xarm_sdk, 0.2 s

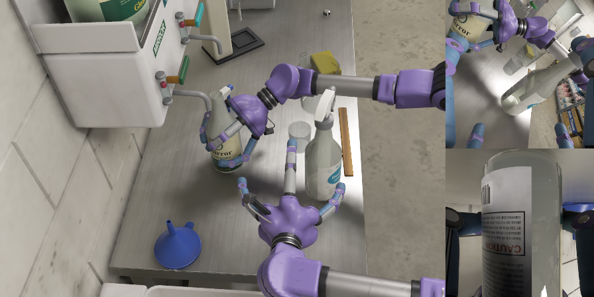R 917 -417 93, 81 42 -40, -7 76 65, 65, tips 0 -56 177, 54 2 177, 1 29 172, -22 0 173. L 714 -212 165, -9 -97 -24, -7 -24 97, 195, tips 0 110 179, 110 0 179, 0 -110 179, -110 0 179. Camera 728 505 1093, 11 -67 -73, -99 -3 -13
right.set_servo_cartesian([917.0, -417.4, 92.5, 121.5, 40.3, 138.9])
right.set_gripper_position(282)
right.move_thumb(0.0, -55.7, 176.6)
right.move_index(53.7, 2.2, 177.3)
right.move_middle(0.6, 28.9, 172.3)
right.move_ring(-21.5, 0.4, 172.9)
left.set_servo_cartesian([713.8, -212.3, 164.9, 104.1, -2.6, -5.9])
left.set_gripper_position(850)
left.move_thumb(0.0, 109.8, 178.8)
left.move_index(109.8, 0.0, 178.8)
left.move_middle(0.0, -109.8, 178.8)
left.move_ring(-109.8, 0.0, 178.8)

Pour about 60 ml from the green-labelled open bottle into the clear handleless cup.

right.set_servo_cartesian([916.0, -417.7, 96.5, 121.4, 40.1, 138.9])
right.set_gripper_position(217)
right.move_thumb(0.0, -44.1, 173.7)
right.move_index(28.8, -3.1, 169.3)
right.move_middle(0.4, 23.3, 170.5)
right.move_ring(-8.6, -0.8, 167.6)
left.set_servo_cartesian([714.0, -212.2, 165.1, 104.2, -2.6, -6.0])
